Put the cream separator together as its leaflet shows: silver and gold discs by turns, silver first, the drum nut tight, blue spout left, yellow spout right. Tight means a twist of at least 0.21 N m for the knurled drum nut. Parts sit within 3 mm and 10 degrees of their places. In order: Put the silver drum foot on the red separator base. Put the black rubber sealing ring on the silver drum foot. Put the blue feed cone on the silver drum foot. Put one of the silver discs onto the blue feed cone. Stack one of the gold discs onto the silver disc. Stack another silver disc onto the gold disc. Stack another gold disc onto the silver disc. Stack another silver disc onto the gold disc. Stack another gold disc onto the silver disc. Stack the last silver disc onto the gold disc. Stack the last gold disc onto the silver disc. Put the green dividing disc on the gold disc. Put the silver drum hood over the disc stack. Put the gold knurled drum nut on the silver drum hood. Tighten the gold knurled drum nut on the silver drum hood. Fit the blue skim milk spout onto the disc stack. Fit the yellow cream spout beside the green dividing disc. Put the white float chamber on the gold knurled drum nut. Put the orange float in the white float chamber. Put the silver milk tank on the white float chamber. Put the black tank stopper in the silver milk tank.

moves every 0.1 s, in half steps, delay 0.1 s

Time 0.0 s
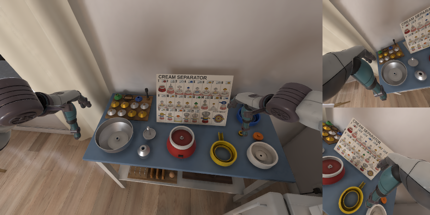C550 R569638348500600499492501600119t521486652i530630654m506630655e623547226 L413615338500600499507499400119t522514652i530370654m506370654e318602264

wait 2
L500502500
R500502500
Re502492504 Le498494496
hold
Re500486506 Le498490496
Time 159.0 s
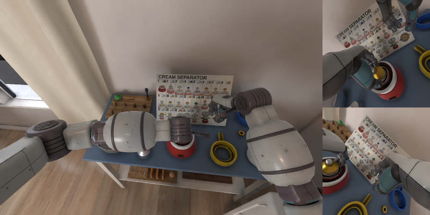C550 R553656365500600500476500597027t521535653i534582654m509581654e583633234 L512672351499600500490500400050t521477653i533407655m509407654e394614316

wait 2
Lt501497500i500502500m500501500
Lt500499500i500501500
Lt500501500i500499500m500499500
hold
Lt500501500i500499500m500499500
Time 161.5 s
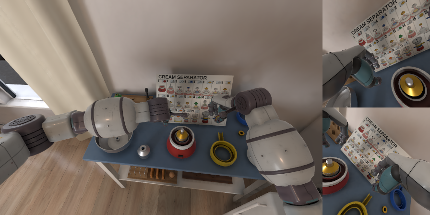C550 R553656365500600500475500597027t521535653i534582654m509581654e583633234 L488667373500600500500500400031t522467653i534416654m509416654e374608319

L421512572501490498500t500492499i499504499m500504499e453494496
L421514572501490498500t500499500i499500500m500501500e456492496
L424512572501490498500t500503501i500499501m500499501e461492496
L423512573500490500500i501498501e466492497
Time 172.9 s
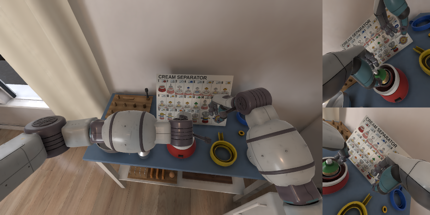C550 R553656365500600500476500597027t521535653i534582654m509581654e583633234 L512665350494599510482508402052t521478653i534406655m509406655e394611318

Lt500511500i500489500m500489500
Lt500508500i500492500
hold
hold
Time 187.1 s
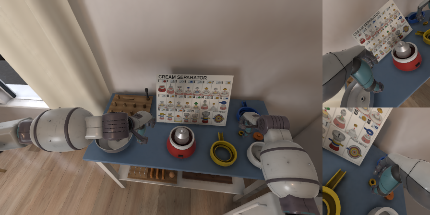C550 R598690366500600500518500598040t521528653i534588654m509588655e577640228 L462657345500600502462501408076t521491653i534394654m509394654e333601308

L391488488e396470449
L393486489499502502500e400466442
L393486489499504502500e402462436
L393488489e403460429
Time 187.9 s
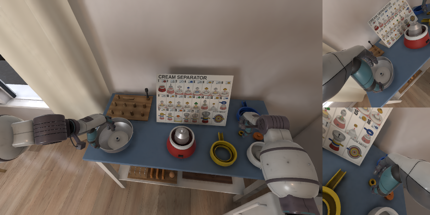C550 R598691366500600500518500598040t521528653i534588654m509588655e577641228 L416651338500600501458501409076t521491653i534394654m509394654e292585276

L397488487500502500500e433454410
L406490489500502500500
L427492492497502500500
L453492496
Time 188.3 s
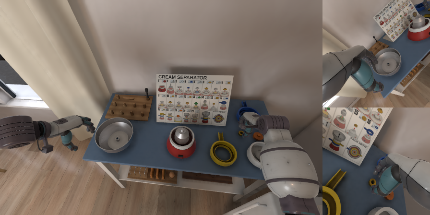C550 R598691366500600500518500598040t521528653i534588654m509588655e577641228 L397649336500600501457501410076t521491653i534394654m509394654e282578262

L477498499
hold
hold
hold
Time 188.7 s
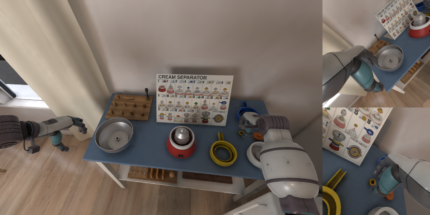C550 R598691366500600500518500598040t521528653i534588654m509588655e577641228 L390648335500600500457500410076t521491653i534394654m509394654e279575256

hold
hold
hold
R499512502 L500500500
R497522500
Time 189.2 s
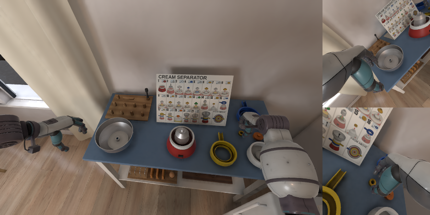C550 R598691366500600500518500598040t521528653i534588654m509588655e577641228 L390648335500600500457500410076t521491653i534394654m509394654e279575256

R497526500
R500522500
R500514500
hold
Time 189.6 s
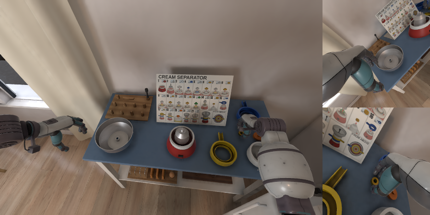C550 R598696366500600500518500598040t521528653i534588654m509588655e576642228 L390648335500600500457500410076t521491653i534394654m509394654e279575256

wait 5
R500502500
R500504500
R500506500
R500506500
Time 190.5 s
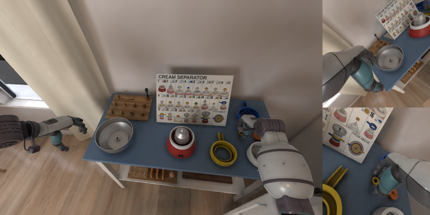C550 R598696366500600500518500598040t521528653i534588654m509588655e575642228 L390648335500600500457500410076t521491653i534394654m509394654e279575256

R500508500
R500506500
R500500500
hold
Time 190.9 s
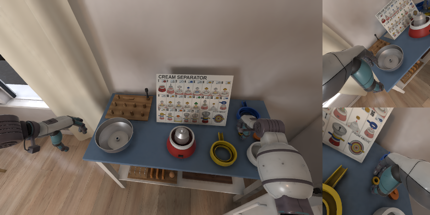C550 R597697366500600500518500598040t521528653i534588654m509588655e575642228 L390648335500600500457500410076t521491653i534394654m509394654e279575256

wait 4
Rt500502500m500499500
Rt500506500i500497500m500495500
Rt500509500i500493500m500492500
Rt500511500i500490500m500490500
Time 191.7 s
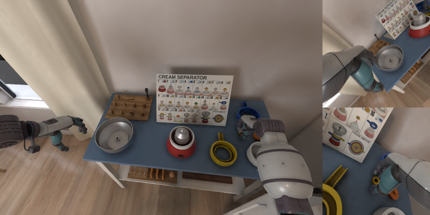C550 R598697366500600500518500598031t521533653i534585654m509583655e575642228 L390648335500600500457500410076t521491653i534394654m509394654e279575256

Rt500504500i500489500m500495500
Rt500500499i500501500m500499499
Rt501504498i500503499m500498498
hold
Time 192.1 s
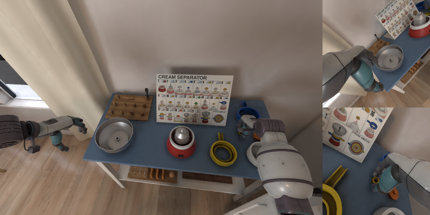C550 R598697366500600500518500598026t521534653i534581654m509581654e575642228 L390648335500600500457500410076t521491653i534394654m509394654e279575256

Rt501506499i499500500m500497499
Rt500504499
Ri500499500
hold
hold
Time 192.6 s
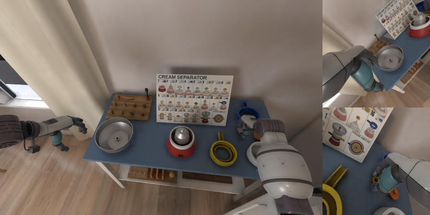C550 R598697366500600500518500598025t522536653i533581654m509581654e575642228 L390648335500600500457500410076t521491653i534394654m509394654e279575256

R500484500t499504499
R496468499i500499500
R479456497500496500500m500496499
R457452494500492500500t499505499
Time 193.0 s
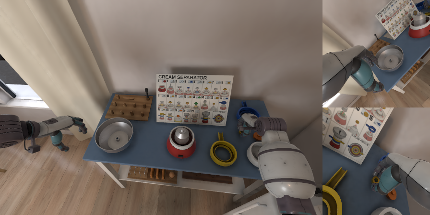C550 R596692366500600500517500598025t522536653i534581654m509581654e577641227 L390648335500600500457500410076t521491653i534394654m509394654e279575256

R433452492500486500500
R416458490499482502500
R409460489499482502500
R407460488499482502500
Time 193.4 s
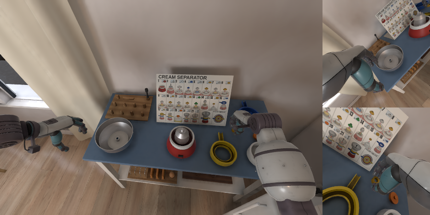C550 R582683364501600500507500600025t521536653i534581654m509581655e578640225 L390648335500600499457500410076t521491653i534394654m509394654e279575256

R406460487499482502500
R407458488499480502500
R406458489499480502500
R406460489500480503500
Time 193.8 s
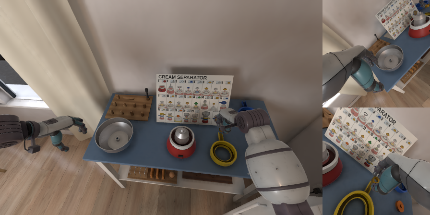C550 R559673360501600500492500600025t521536653i534581654m509581655e579640224 L390648335500600499457500410076t521491653i534394654m509394654e279575256

R407460488500482503500
R407458488499482502500e497504519
R406458489499480502500e496504526
R406460489499480502500e496502529
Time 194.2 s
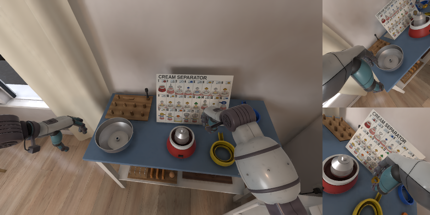C550 R539665357501600500478500598025t521536653i534581654m509581655e578640227 L390648335500600499457499410076t521491653i534394654m509394654e279575256

R407456491499480502500
R409458489499482502500
R411462489499482502500
R419470490499484502500
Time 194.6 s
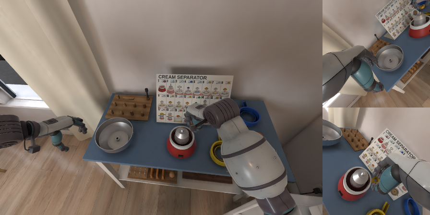C550 R519656353501600500465501594025t521536653i534581654m509581655e577640234 L390648335500600499457499410076t521491653i534394654m509394654e279575256

R441488494500488500500
R466508497500492503500
R487510499500496503500
R498504499
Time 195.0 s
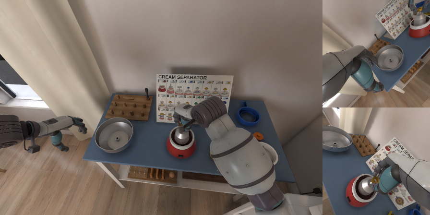C550 R510655352501600500459501591025t521536653i534581654m509581655e575641237 L390648335500600499457499410076t521491653i534394654m509394654e279575256

hold
R500500500
hold
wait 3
R500502497
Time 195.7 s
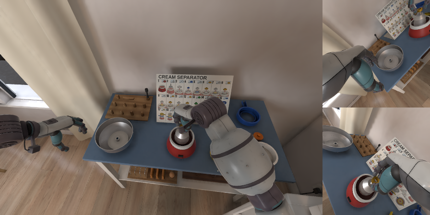C550 R511655352500600500459500591025t521536653i534581654m509581655e575641237 L390648335500600500457500410076t521491653i534394654m509394654e279575256

R501502496502500501500
R500504497
R498506499
R498510499
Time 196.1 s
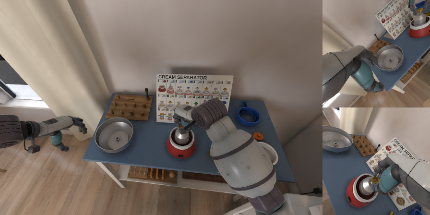C550 R510656352500600500459500591025t521536653i534581654m509581655e575642236 L390648335500600500457500410076t521491653i534394654m509394654e279575256

R500510500
R500508500
R500508500
R500508500
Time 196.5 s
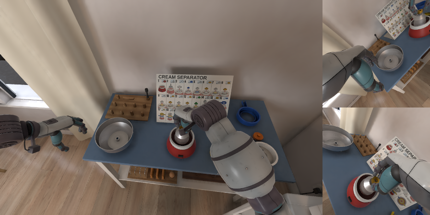C550 R510658352500600500459500591025t521536653i534581654m509581655e575642235 L390648335500600500457500410076t521491653i534394654m509394654e279575256

R500508500
R500508500
R500508500
hold
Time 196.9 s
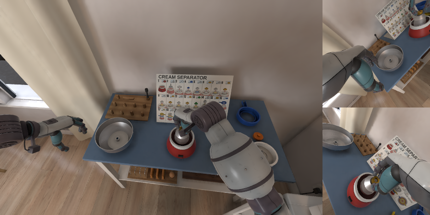C550 R511660352500600500459499591024t521536653i534581654m509581654e575642234 L390648335500600500457500410076t521491653i534394654m509394654e279575256

R500498500
hold
hold
hold
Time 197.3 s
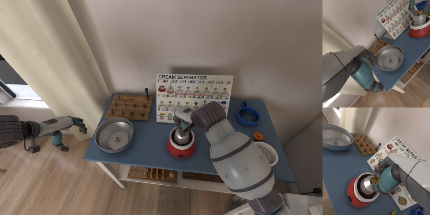C550 R511660352500600500459500591025t521536653i534581654m509581655e575642234 L390648335500600500457500410076t521491653i534394654m509394654e279575256

hold
hold
R500500500504516501500i500498499m500495498
R498500499507534501500
R498502499504548501500
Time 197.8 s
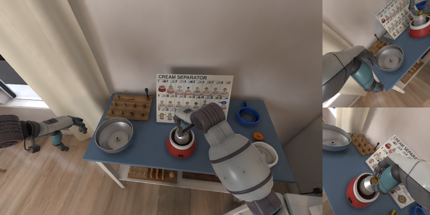C550 R511660352499600502466498594024t521536653i534580654m509581654e574643233 L390648335500600499457500410076t521491653i534394654m509394654e279575256

R497502497503558500500
R497502500501564498500
R497500500500566497500
R497500500500566497500
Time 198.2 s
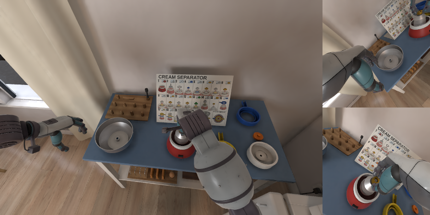C550 R510660352500600504515496599024t521536653i534580653m509581654e556656233 L390648335500600500457500410076t521491653i534394654m509394654e279575256

R497500500500566497500
R497502500500566497500
R497500500500564497500
R497500497498554499500
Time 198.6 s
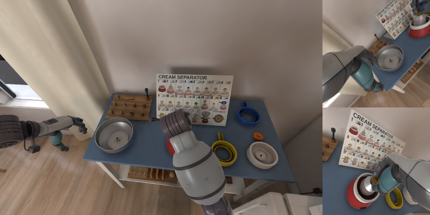C550 R510659352501600504559496581024t521536653i534580653m509581654e538664239 L390648335500600500457500410076t521491653i534394654m509394654e279575256

R498502499497542497500
R498500499498524496500t501505499i499499500
hold
hold
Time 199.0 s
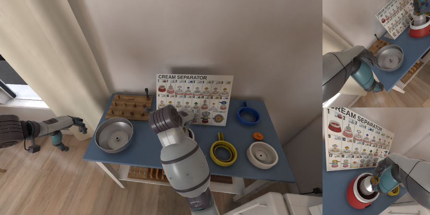C550 R510659352503600503574496568024t521536653i533581654m509581654e531666243 L390648335500600499457499410076t521491653i534394654m509394654e279575256

hold
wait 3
R498502499t500502500i500499500m500497499
R500502500500496500500t500501500i501500500m500499500
R502504501500484500500t500499500i500501500m500501500
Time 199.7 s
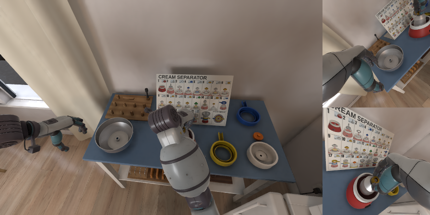C550 R510660352503600503573496568025t521536653i533581654m509581655e531666243 L390648335500600500457500410076t521491653i534394654m509394654e279575256

R502506501500468500500
R502506501499440502500t500499500i499501500m500501500e575476459
R503502500500416503500t500498500i500502500m500501500
R504500498500406503500t500498500m500502500
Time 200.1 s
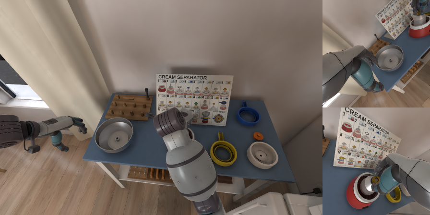C550 R510661352503600503547496588028t522535653i533582654m509583655e546661236 L390648335500600500457500410076t521491653i534394654m509394654e279575256

R504498498500402503500i500501500
R503496500502402504500t500498500m500502500
R503498500500402506500
R503498500500402506500i500501500
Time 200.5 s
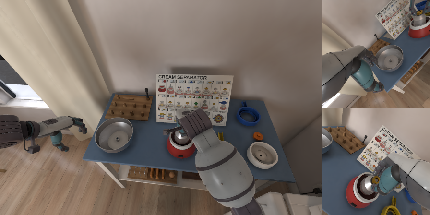C550 R510661352501600503477497597032t521532653i533584654m509585655e572645232 L390648335500600500457500410076t521491653i534394654m509394654e279575256

R504498501500402506500i500501501e583414530
R504498501499402504500e556432549
R503498503499404504500t500499500
R503498503499404504500e508468579
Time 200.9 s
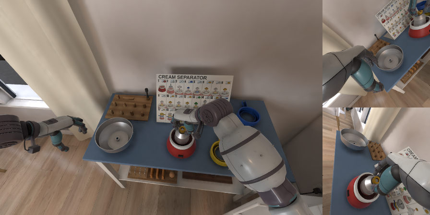C550 R511661351499600503418497557033t521532653i533585655m509586655e585629242 L390648335500600500457500410076t521491653i534394654m509394654e279575256

R503498503497406503500
R500498503497426503500
R500498503496452502500
R500500500497476500500
